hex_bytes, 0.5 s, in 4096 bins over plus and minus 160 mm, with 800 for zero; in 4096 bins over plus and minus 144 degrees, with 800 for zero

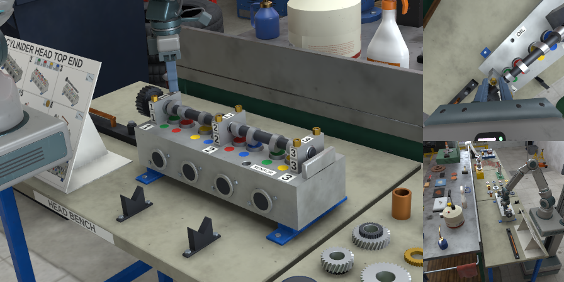R -134 521 1419, 0 100 -1, 9 -1 -100, 23. Base. Camera 712, -4 43 90, 100 9 0

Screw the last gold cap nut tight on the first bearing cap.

8027FF7FD7FF80274ECA2800800800
